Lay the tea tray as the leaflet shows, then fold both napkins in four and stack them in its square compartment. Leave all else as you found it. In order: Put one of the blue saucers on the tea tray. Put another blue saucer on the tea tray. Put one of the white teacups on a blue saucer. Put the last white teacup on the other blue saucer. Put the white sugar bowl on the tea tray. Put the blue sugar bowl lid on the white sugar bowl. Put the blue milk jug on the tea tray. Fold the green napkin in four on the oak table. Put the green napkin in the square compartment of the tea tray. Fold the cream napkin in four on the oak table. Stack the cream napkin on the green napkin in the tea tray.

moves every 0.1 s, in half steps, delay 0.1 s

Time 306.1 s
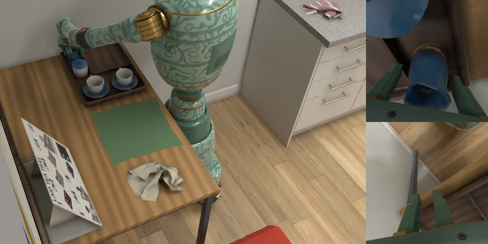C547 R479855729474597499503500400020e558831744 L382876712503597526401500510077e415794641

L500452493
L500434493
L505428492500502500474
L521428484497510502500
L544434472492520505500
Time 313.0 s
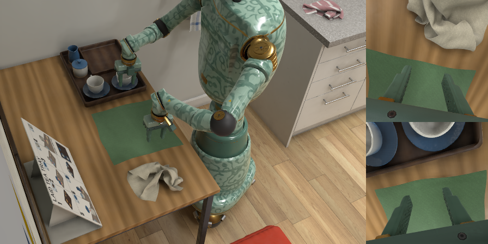C547 R455856637492600497591509541050e493819701 L492856557492600497410492458051e549781514

R497588466505496492500 L472586530505498492500
R495586467503498493500 L474586529505498492500
R497574473501498497500 L479574523502498496500
R498560482500498500500 L486560516
R499542491 L492544510500500500500
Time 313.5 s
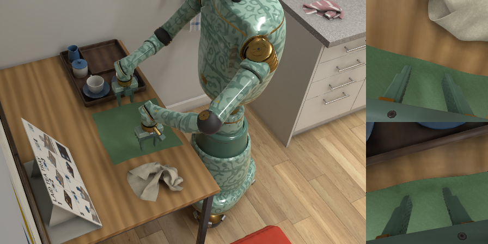C547 R454879629500600500590500543050e495822689 L485879564500600500410500456051e540794528

R499528496 L496530505
R499514498 L498514501
hold
hold
R500508500498500501490 L500508500501500502490
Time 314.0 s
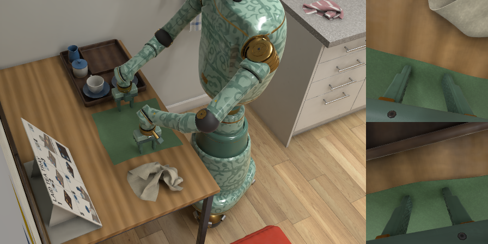C547 R454885628500600501590500544050e496822686 L484885565501600500410501456050e539798532

R500504500498500501490 L502504499501500502490
R500502500500500500490 L500504500499500503490
R502502499500502500490
R502502499498502501490
R500502500498500501490 L502504499500500500490
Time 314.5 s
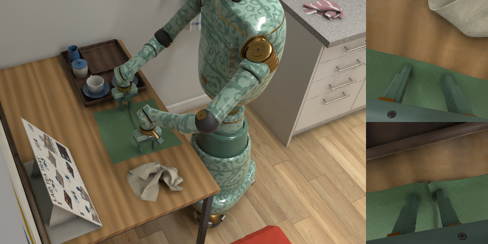C547 R454885627500600501590500544031e496822686 L484885565500600500410500456048e539798531

R500502500500500500490 L500504500500500500490
R500502500500500500490 L498504501500500500490
R500502500500500500494 L500504500499500503490
R498502501500500500495 L501504497499500503490
R500502500 L501504497500500500490
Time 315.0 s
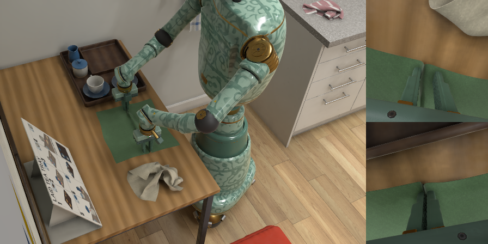C547 R454885627500600500590500544003e496822686 L484885566500600500410500456021e539798532

L500502500500500500491
R500496500 L500496500500500500494
R500488500 L501488497500500500495
R500478500 L501478497
R501474502 L500474500
